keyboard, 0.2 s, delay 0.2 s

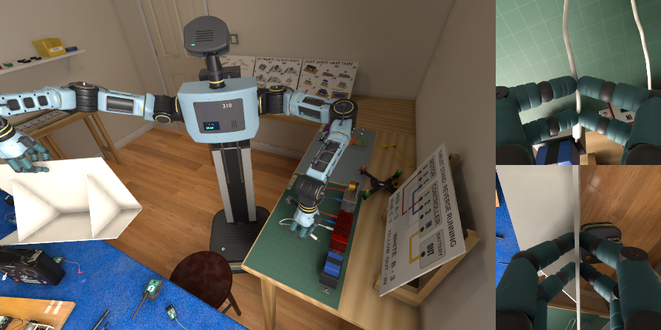R -690 409 568, -1 99 17, -2 -17 98, 0, tips 18 -6 130, 19 6 130, -19 6 130, -19 -6 130. L 148 721 502, 0 100 -1, 74 0 67, 0, tips 19 6 109, 19 -9 109, -19 -6 109, -19 7 109. Base. Camera 800, -5 62 78, 100 8 0

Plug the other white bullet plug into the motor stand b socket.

L> r1 w1 thumb 0 -1 0 index 0 -2 1 ring 0 1 1
